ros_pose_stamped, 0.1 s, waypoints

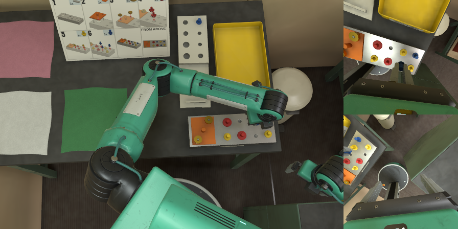R 398 -216 1094, 0 0 -100, 0 -100 0, 110. L 514 -5 976, 0 0 -100, 70 -71 0, 12. Base. Camera 88 72 2221, 21 15 -97, 57 -82 0
right_pose: {position: {x: 0.3980, y: -0.2159, z: 1.0942}, orientation: {x: -1.000, y: 0.000, z: 0.001, w: 0.000}}
right_gripper: {position: 0.1100}
left_pose: {position: {x: 0.5142, y: -0.0048, z: 0.9758}, orientation: {x: 0.926, y: 0.378, z: -0.002, w: 0.001}}
left_gripper: {position: 0.0116}
base: {forward: 0.0000, left: 0.0000, turn_left: 0.000}

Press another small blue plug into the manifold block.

right_pose: {position: {x: 0.3981, y: -0.2163, z: 1.0940}, orientation: {x: -1.000, y: 0.000, z: 0.000, w: 0.000}}
left_pose: {position: {x: 0.4939, y: -0.0310, z: 0.9665}, orientation: {x: 0.928, y: 0.373, z: -0.006, w: 0.001}}
left_gripper: {position: 0.0000}
base: {forward: -0.0003, left: -0.0005, turn_left: 0.000}
